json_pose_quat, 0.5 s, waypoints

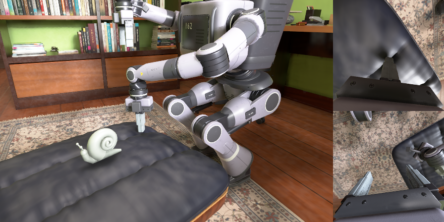R 449 -38 728, 0 0 -100, 0 100 0, 94. L 463 166 426, 0 9 -100, -83 56 6, 0. Camera 701 935 806, -38 -85 -36, -91 41 0
{"right": {"position": [0.449, -0.038, 0.728], "rotation": [0.001, 0.000, 1.000, 0.000], "gripper": 0.094}, "left": {"position": [0.463, 0.166, 0.426], "rotation": [0.020, -0.466, 0.884, 0.042], "gripper": 0.000}}

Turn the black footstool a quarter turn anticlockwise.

{"right": {"position": [0.450, -0.037, 0.727], "rotation": [0.000, 0.000, 1.000, 0.000]}, "left": {"position": [0.499, 0.133, 0.415], "rotation": [0.017, -0.547, 0.837, 0.030]}}
